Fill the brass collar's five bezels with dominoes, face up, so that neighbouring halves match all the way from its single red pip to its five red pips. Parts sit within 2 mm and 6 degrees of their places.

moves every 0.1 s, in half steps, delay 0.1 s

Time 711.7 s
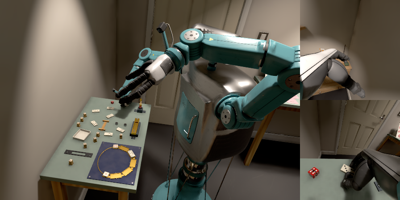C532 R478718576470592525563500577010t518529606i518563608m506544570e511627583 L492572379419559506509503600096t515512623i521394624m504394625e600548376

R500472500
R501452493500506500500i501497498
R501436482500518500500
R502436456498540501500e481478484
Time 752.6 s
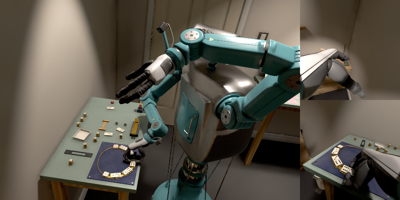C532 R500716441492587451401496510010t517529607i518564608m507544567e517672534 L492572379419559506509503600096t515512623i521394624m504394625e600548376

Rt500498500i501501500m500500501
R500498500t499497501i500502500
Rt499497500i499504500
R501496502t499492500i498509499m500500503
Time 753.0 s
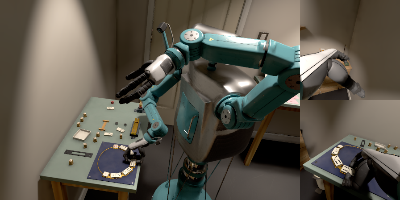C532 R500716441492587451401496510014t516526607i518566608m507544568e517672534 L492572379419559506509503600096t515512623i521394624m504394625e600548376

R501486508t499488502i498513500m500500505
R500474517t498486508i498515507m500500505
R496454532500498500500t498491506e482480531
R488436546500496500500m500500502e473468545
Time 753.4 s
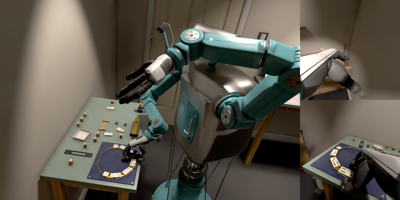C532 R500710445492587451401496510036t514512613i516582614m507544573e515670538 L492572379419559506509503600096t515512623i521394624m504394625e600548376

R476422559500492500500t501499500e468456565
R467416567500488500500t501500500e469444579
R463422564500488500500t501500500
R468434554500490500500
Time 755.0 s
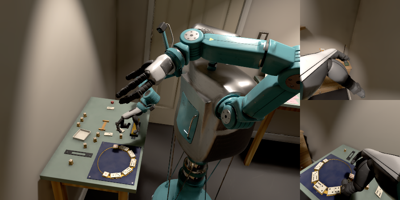C532 R490686464497587450400496499037t515511613i515583615m507544574e508654560 L492572379419559506509503600096t515512623i521394624m504394625e600548376

done
